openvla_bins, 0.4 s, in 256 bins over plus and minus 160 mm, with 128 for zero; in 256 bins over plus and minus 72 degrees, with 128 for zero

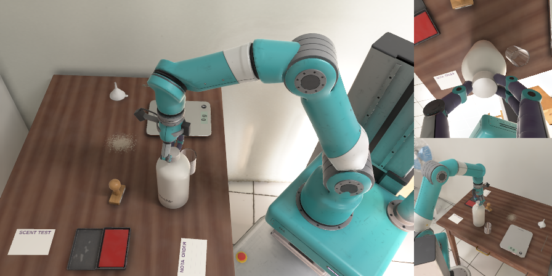R -87 36 837, -6 65 76, 30 -71 63, 26, tips 0 -20 121, 10 20 122, -10 22 123. Camera 873, 6 -65 -76

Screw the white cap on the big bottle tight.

127 130 131 124 174 182 27 128 128 128 128 128 128 128 128 128
